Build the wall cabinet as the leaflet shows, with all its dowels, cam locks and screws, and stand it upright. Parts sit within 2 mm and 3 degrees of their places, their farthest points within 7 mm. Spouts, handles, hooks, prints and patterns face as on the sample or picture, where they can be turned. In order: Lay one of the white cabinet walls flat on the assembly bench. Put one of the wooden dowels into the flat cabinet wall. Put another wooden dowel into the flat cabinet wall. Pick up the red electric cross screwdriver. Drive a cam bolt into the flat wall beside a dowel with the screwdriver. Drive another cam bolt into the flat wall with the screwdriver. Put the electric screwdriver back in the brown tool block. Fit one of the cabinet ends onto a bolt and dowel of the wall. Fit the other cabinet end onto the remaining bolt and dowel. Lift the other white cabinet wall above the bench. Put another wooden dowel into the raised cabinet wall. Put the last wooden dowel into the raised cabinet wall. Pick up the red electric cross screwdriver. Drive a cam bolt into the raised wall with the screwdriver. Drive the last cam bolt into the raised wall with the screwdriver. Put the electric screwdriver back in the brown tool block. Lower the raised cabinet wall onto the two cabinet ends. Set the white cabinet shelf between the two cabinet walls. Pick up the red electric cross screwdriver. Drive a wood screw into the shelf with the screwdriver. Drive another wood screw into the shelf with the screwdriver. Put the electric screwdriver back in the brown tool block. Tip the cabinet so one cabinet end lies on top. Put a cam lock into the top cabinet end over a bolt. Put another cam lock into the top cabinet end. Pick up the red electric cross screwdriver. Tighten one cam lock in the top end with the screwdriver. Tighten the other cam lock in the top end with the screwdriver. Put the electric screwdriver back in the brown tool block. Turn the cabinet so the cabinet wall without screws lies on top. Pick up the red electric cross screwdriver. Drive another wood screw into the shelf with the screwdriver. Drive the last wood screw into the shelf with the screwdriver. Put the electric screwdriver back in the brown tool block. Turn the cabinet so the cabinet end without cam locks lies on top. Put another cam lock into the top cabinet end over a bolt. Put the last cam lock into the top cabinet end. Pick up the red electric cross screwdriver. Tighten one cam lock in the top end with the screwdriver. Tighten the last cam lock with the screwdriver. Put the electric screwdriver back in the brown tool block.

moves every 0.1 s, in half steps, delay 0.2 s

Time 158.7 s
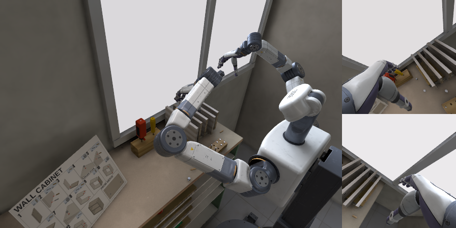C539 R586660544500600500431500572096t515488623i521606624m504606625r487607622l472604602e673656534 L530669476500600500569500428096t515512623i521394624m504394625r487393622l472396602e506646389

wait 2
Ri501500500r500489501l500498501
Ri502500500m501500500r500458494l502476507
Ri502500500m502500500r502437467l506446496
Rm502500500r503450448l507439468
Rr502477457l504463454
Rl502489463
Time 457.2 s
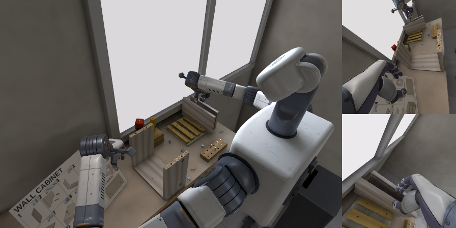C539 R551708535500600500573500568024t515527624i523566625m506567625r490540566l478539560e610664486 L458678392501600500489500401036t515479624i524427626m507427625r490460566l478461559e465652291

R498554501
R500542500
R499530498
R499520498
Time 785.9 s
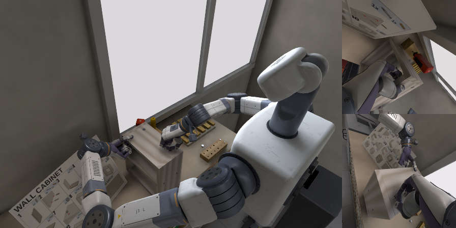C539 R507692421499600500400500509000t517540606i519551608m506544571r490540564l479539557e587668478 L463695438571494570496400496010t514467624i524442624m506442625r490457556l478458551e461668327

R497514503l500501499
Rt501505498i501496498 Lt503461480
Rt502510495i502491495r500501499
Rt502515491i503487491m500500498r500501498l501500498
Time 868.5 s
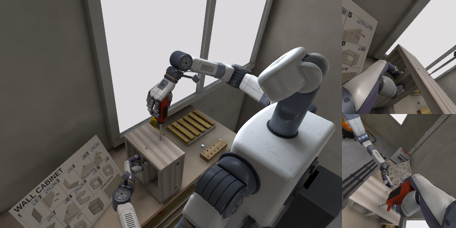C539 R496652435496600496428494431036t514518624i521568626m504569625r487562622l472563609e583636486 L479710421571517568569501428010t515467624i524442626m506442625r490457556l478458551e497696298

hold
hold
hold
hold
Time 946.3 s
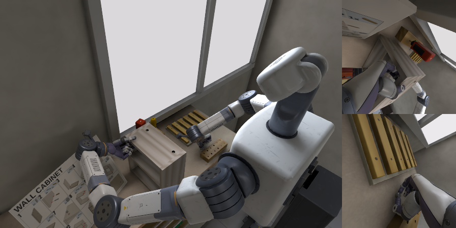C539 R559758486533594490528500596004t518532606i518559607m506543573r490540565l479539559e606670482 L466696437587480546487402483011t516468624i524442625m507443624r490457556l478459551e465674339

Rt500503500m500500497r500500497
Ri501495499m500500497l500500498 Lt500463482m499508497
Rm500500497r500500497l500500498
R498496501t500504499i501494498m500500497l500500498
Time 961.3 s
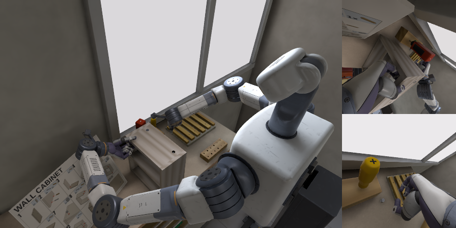C539 R510732493498600503513497599011t517528606i517566608m506543574r490540566l479539559e583654483 L466696437587480546487402483011t515467624i524441626m507442625r490457556l478459551e464674339

R504558502502514514500
R501528502
R500510500
Lt501463481
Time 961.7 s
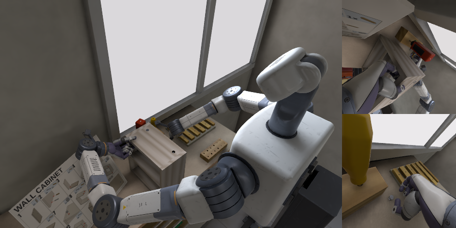C539 R511749493485599504527500596011t517528606i517566608m506543574r490540566l479539559e584663479 L466696437587480546487402483011t515467624i524441626m507442625r490457556l478459551e464673339

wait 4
R497500500
hold
hold
R500500500
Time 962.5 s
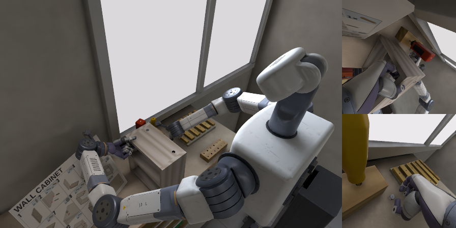C539 R511750493484599505528500596011t517528606i517566608m506543574r490540566l479539559e584664479 L467696437587480546487402483011t515467624i524441626m507442625r490457556l478459551e464673339

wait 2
R494512502
R485528504
R483536504
R488530505
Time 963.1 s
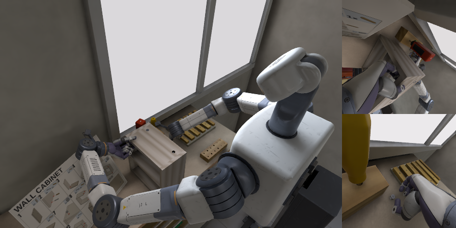C539 R510751493484599505528500596011t517528606i517566608m506543574r490540566l479539559e584665478 L467696437587480546487402483011t515467624i524441626m507442625r490457556l478459551e464673339

R494524502
R498518501
R497514500
hold
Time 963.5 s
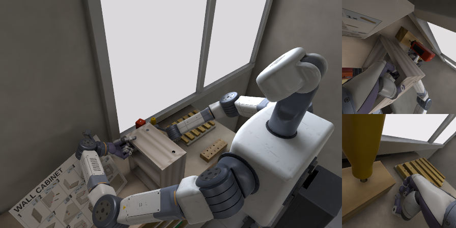C539 R508757494484599505528500596011t517528606i517566608m506543574r490540566l479539559e581668475 L467696437587480546487402483011t515467624i524441626m507442625r490457556l478459551e464673339

hold
R501500502
hold
Rt500505500i501495500
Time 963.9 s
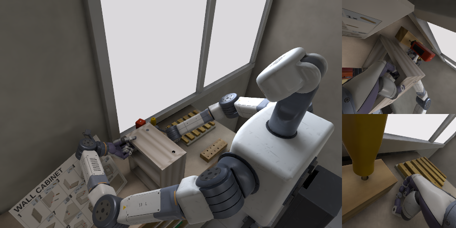C539 R508758493484599505528500596011t517528606i517566608m506543574r490540566l479539559e580669474 L467696437587480546487402483011t515467624i524441626m507442625r490457556l478459551e464673339

hold
Ri500495500
Rt500502500i500495500
Ri500495500
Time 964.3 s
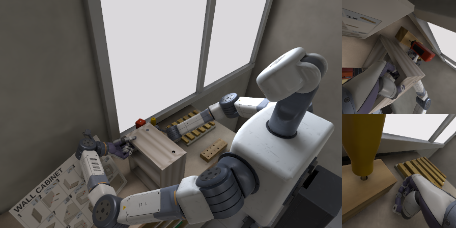C539 R508758494484599505528500596005t517533606i518562608m506543574r490540566l479539559e580669474 L467696437587480546487402483011t515467624i524441626m507442625r490457556l478459551e464673339

Rt500498499i500499499
Rt501501498i501497498m500500498r500501498l500501498
Rt501503497i501497497m500500497r500500497l501500497
Rt501504498i501496498m500500497l501500497
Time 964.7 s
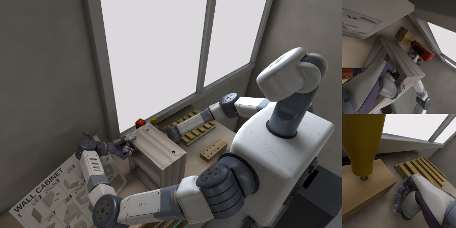C539 R508758494484599505528500596004t517532606i518559608m506543574r490540566l479539559e580669474 L467696437587480546487402483011t515467624i524441626m507442625r490457556l478459551e464673339

Rt500504499i501495498m500500497r500500497l501500498
Rm500500497r500500497l500500498
Rm500500497l500500498
Rm500500497r500500497l500500498
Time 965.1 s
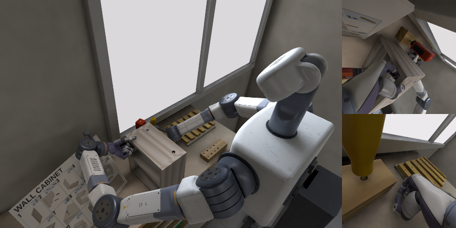C539 R508758494484599505528500596002t518533606i519559608m506543570r491540562l479539556e580669474 L467696437587480546487402483011t515467624i524441626m507442625r490457556l478459551e464673339

hold
R504480499m500500497r499501497l500501498
R513448494500498500500e524468532
R516422482500488500500e537452545
R512412467500472500500m500501498r500501499l500501499e538444546
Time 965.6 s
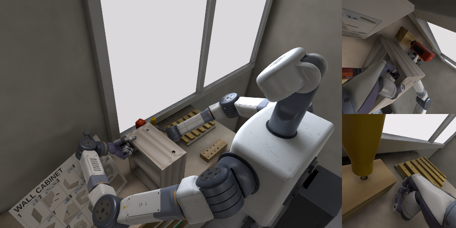C539 R508757493484599505528500596002t518534606i519559608m506543566r491540559l479540553e581669474 L467696437587480546487402483011t515467624i524441626m507442625r490457556l478459551e464673339

R505412456500462500500e537442542
R500414453499458498500
R499414452499458498500m500501499r500501499l500501499
R499414452499456498500
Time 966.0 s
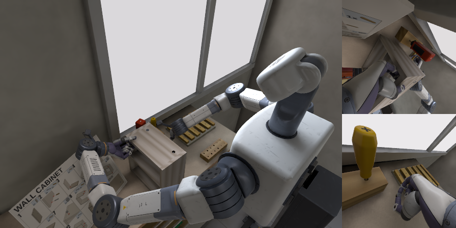C539 R511741488483598503513500599003t518534606i519559608m506544564r490541557l478541552e588659483 L467696437587480546487402483011t515467624i524441626m507442625r490457556l478459551e464673339

R500414453500456500500e528444524
R500414453500456500500r499502499e525442521
R500414453500458500500e523442518
R499414452499458498500
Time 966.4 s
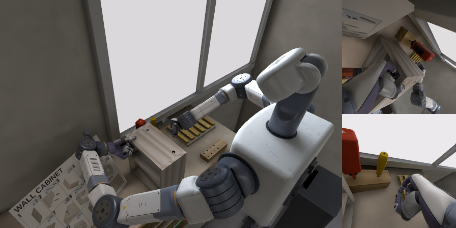C539 R511724478483599498484500599003t518534606i519559608m506545563r490542556l478542551e594648488 L467696437587480546487402483011t515467624i524441626m507442625r490457556l478459551e464674339

R497414453499458498500
R497414453499456498500
R499418452500456500500e519450507
R501424448500458500500e515448506 Le502504499
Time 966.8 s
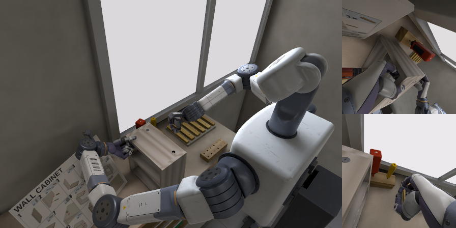C539 R511706468485599493456500590003t518534606i519559608m506545563r489543556l478542551e598638491 L467696437587480546487402483011t515467624i524441626m507442625r490457556l478459551e464673339

R500434440499458498500
R498446432499456498500
R497462422499456498500
R499478415498456501500
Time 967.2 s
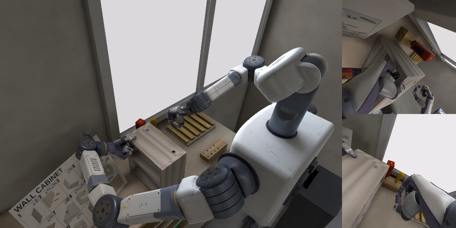C539 R511691458488599489432500573003t518534606i519559608m506545563r489543556l478542551e601628493 L467696437587480546487402483011t515467624i524441626m507442625r490457556l478459551e464673339

R498490410498458501500e474488493
R499496405500458500500
R498500400499456498500
R498502400499458498500
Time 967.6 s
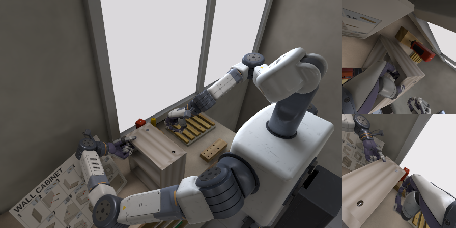C539 R511685441491599486414500550003t518534606i519559608m506545563r489543556l478542551e598625492 L467696437587480546487402483011t515468624i524441626m507442625r490457556l478459551e464674339

R499516420499466498500
R499532449500478500500
R499534477500488500500
R499520493
